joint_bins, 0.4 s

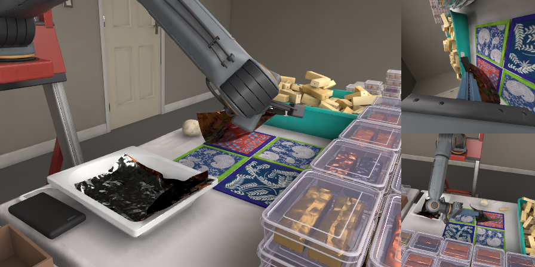R joints 0 64 64 64 89 -21, 735 252 147, -26 90 -35, -24 -41 -88, 2. Torso joints 591. Camera 1018 -476 352, -50 79 -34, 84 55 4

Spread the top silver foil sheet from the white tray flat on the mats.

134 147 106 121 119 102 9 128
